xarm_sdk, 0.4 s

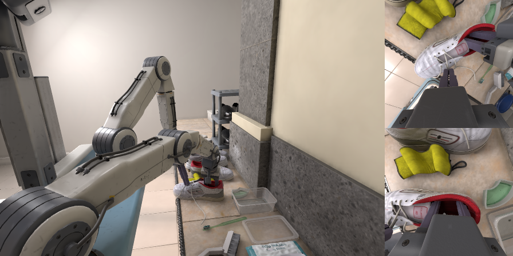R 637 384 35, 10 30 -95, 91 -41 -4, 39. L 516 378 87, 26 -18 -95, 69 -65 31, 2. Camera 461 -420 579, 11 96 -27, 99 -12 -3
right.set_servo_cartesian([637.4, 383.7, 35.0, -177.9, -18.1, 65.0])
right.set_gripper_position(415)
left.set_servo_cartesian([515.9, 378.0, 87.4, 161.7, -2.8, 47.8])
left.set_gripper_position(16)

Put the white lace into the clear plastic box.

right.set_servo_cartesian([638.3, 384.5, 29.3, -177.3, -18.4, 63.6])
right.set_gripper_position(440)
left.set_servo_cartesian([485.6, 329.7, 96.0, 160.5, 9.5, 43.8])
left.set_gripper_position(0)
